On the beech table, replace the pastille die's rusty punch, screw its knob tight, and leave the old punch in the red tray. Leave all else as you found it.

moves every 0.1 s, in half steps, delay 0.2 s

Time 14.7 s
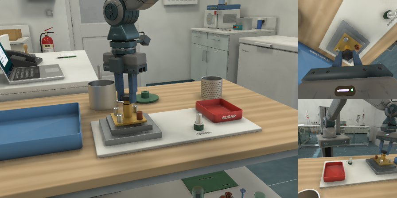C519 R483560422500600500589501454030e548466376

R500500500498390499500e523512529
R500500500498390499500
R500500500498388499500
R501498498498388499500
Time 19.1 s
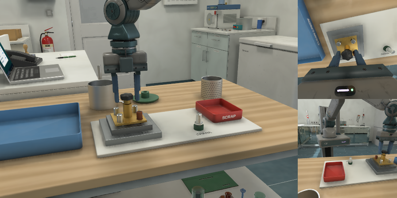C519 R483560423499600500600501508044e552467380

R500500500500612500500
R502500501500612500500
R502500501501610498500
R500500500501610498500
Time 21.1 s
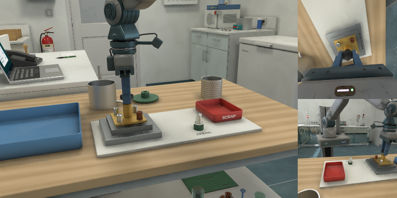C519 R483560422499600500516500401030e543465370

R500498500500390500500
R500498500500390500500
R500498500500388500500
R500498500497388501500
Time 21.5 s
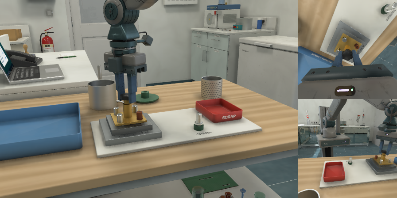C519 R483560422500600500584500445030e548466375

R500498500497390501500
R500498500498390499500
R501498498498390499500e522512526
R501498498498390499500
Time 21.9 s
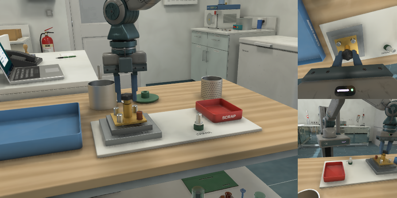C519 R483560423500600500597500526030e552467380

R501498498498390499500
R500498500498390499500
R500498500498388499500
R500498500500388500500
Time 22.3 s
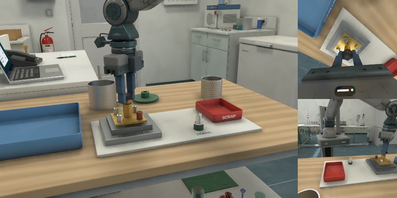C519 R483560423500600500546500589030e556469385

R500498500500390500500e520518525
R500498500498390499500
R500498500498390499500
R500498500500390500500
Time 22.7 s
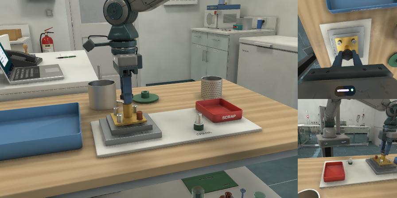C519 R483560422500600500465500594030e560473390

R500498500497390501500
R500498500498388499500
R498496499500392500500e514524519
R498496499500404500500
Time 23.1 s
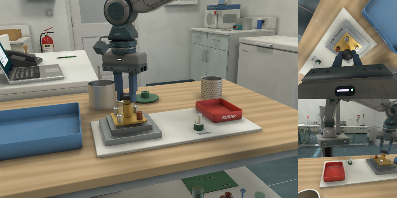C519 R483560422500600500407500536030e563477394

R498496499500426500500
R498496499500462500500
hold
hold
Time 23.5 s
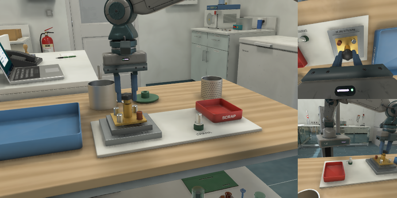C519 R483560422500600501403500474030e565481398

R500500500500500500500
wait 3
R500500500500500500514
hold
hold
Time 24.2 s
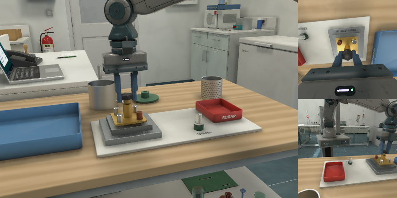C519 R483560422500600501404500473030e565481398

hold
hold
R500498500500524500500
R498498499500558500500
R498498499500584500500
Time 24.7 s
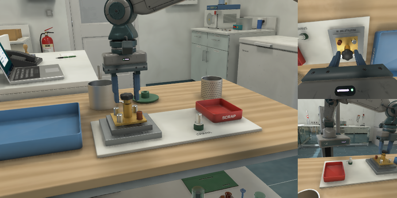C519 R483560422500600500403500475044e565481398

R500500500498600499500
R502498501500608500500e491484485
R502500501500610500500
R500500500500610500500
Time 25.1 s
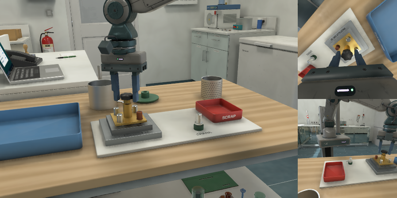C519 R483560422500600500408500539044e563478395

R500500500500610500500
R500498500500610500500
R503498499501610498500
R500500500501612498500e485488483
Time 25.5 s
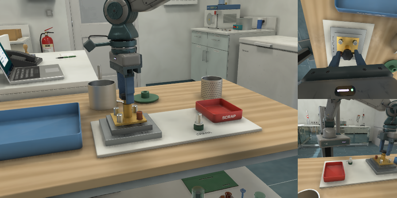C519 R483560422499600500468500595044e560474391

R500500500500612500500
R502500501500610500500
R500500500500610500500
R498500499500610500500
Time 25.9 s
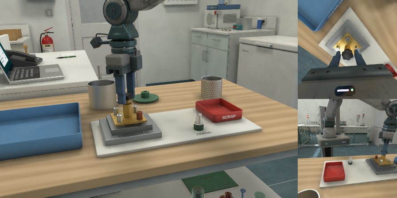C519 R483560423500600500549500587044e557470386

R502500501500610500500
R502498501500610500500
R500500500500610500500
R500500500501610498500e484494481
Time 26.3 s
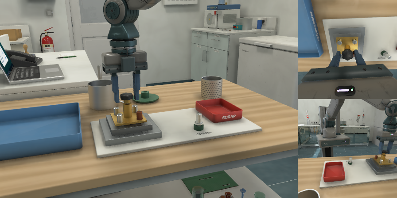C519 R483560422499600500598501522044e553467381

R500500500501610498500
R500500500500610500500
R500500500502612501500
R502500501502612501500
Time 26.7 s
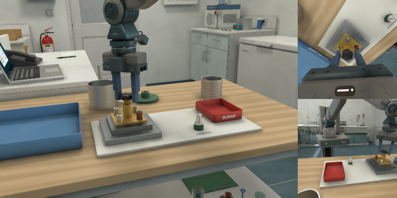C519 R483560422500600500582500443044e549466376

R502500501500610500500
R502500501501602498500
R500500500501592498500e486502486
R501500498500562500500
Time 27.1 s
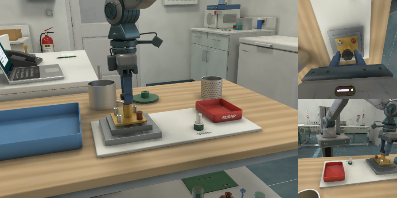C519 R483560423499600500512500401044e544465371

R502500501500526500500
R500498500500506500500
R498500499500500500460
R500500500500500500460
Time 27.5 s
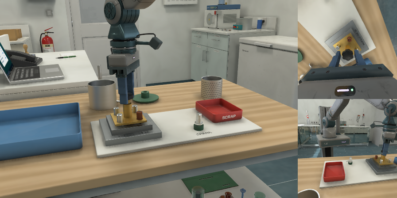C519 R483560422500600500475500403044e542465369

R502500501500500500470
hold
hold
R502500501500478500500
R500500500500444500500
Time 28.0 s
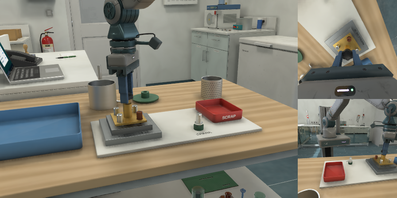C519 R483560422500600500475500403030e542465369

R500500500500416500500
R500500500499398502500
R500500500499392502500
R500500500498390499500
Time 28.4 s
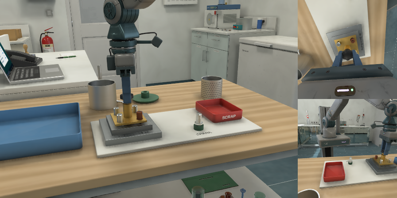C519 R483560422500600500522500402030e544465371

R500500500498390499500
R500500500497390501500
R500500500497388501500e525508529
R500500500498388499500
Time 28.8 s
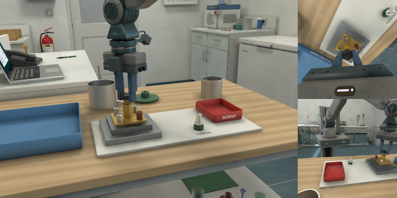C519 R483560422500600501587501450030e548466375

R500500500498390499500
R500500500498390499500
R500500500498390499500
R500500500498390499500e519516527
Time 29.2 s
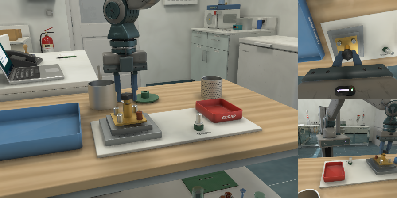C519 R483560422499600501595500531030e552467380

R500500500498390499500
R500500500498388499500
R500500500498388499500
R500498500498390499500
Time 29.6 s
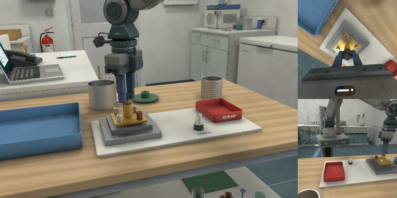C519 R483560422499600500540500592030e557470386

R500498500500390500500e516520524
R500498500500390500500
R500498500500390500500
R498498499500390500500
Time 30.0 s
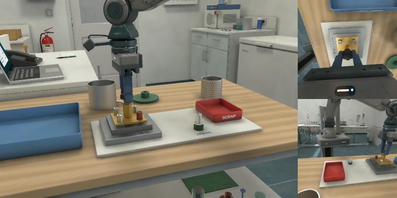C519 R483560422500600500459500591030e560473390

R498498499500388500500
R498498499500388500500e513522520
R498498499500396500500
R498498499500408500500
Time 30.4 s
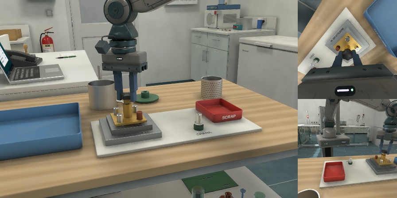C519 R483560422500600500405500530030e563477394

R498498499500438500500
R498498499500472500500
hold
hold
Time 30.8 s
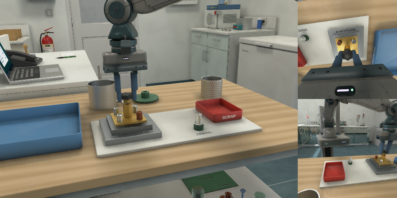C519 R483560422500600500403500474030e565481398

R498498499500502500514
hold
hold
hold
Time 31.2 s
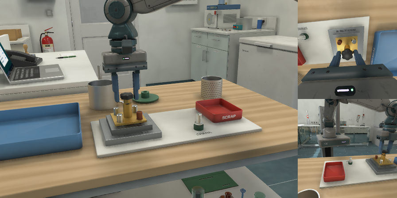C519 R483560423500600500404500473044e565481398

R500500500500508500500
R500500500500538500500
R500500500500570500500
R503500499500594500500e494486489
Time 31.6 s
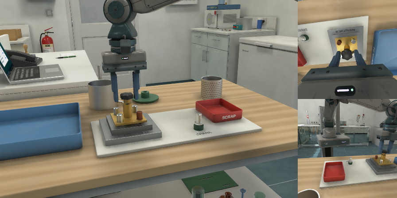C519 R483560422500600500402500479044e565480397

R502500501500606500500
R500500500500610500500
R500500500500610500500
R500500500500610500500
